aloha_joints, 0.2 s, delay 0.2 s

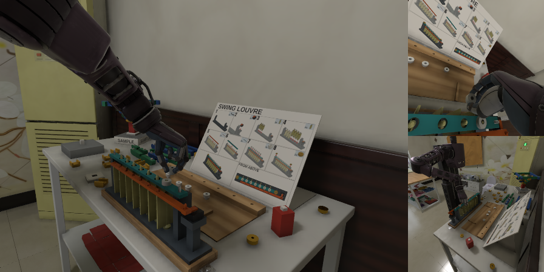R joints 56 76 -88 119 25 -63 93, 426 -338 934, 1 -1 -100, 88 -47 1, 10, tips 13 27 104, 20 53 105, 4 45 104, -8 34 49, -18 34 44. Torso joints 769. Base. Camera 107 -790 1143, 66 71 -23, 74 -68 2
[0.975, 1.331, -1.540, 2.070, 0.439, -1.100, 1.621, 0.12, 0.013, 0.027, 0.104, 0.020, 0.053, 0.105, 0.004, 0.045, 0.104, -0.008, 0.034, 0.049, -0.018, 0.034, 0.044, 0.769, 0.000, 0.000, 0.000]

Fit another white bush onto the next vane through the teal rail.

[0.948, 1.450, -1.549, 2.215, 0.407, -1.029, 1.557, 0.00, 0.014, 0.039, 0.101, 0.019, 0.044, 0.102, 0.005, 0.043, 0.103, -0.008, 0.035, 0.047, -0.018, 0.035, 0.044, 0.769, 0.000, 0.000, 0.000]
